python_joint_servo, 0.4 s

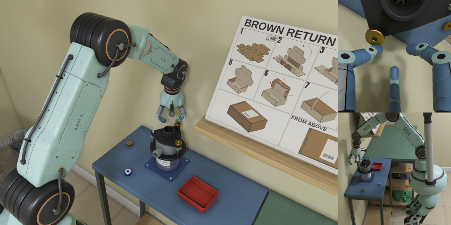R joints -1 26 95 8 43 -101, 553 36 181, 16 11 -98, -12 99 9, 45, tips 0 -30 147, 26 15 147, -26 15 147. Torso joints 291. Base. Camera -158 -442 834, 66 46 -59, 59 -81 4
arm.servo_j([-0.020, 0.462, 1.653, 0.147, 0.751, -1.761])
arm.gripper.move(0.045)
arm.move_thumb(0.000, -0.030, 0.147)
arm.move_index(0.026, 0.015, 0.147)
arm.move_middle(-0.026, 0.015, 0.147)
torso.move(0.291)
base.move(0.000, 0.000, 0.000)

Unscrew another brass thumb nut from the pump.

arm.servo_j([-0.021, 0.385, 1.791, 0.160, 0.690, -1.773])
arm.gripper.move(0.044)
arm.move_middle(-0.026, 0.015, 0.146)
